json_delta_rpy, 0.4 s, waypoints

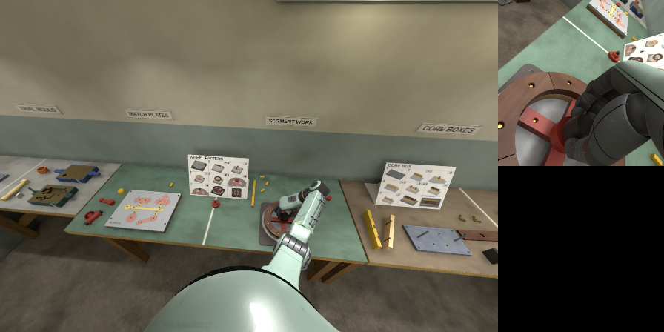R 534 -281 102, 0 0 -100, 27 96 0, 28, tips 19 33 148, 30 80 150, 8 80 150, -14 49 76. Base. Head -9 45. Camera 111 -14 955, 70 -10 -71, -15 -99 0

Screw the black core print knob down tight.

{"arm": {"position": {"x": -0.3, "y": 1.4, "z": -0.2}, "rotation": {"roll": -0.1, "pitch": -0.2, "yaw": -40.1}, "grip": 0.11, "thumb": {"thumb_x": 1.5, "thumb_y": 14.3, "thumb_z": -3.5}, "index": {"index_x": -1.0, "index_y": -7.0, "index_z": -2.0}, "middle": {"middle_x": 0.2, "middle_y": -7.0, "middle_z": -2.1}, "ring": {"ring_x": 0.0, "ring_y": 1.0, "ring_z": -4.9}}}
